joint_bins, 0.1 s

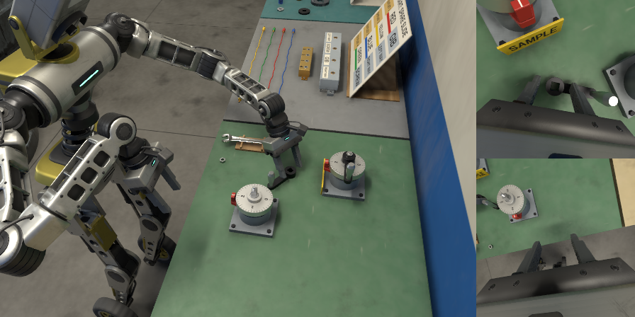R joints 69 49 -57 130 -111 102 62, 408 -169 1071, 38 6 -92, 15 -99 0, 58. L joints 54 30 -56 72 -124 66 3, 603 177 888, 38 -21 -90, -49 -87 0, 58. Torso joints 470. Base. Camera 798 -647 1780, -29 64 -71, 93 37 -4

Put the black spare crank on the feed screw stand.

128 128 128 128 128 128 128 134 128 128 128 128 128 128 128 41 128 128 128 128
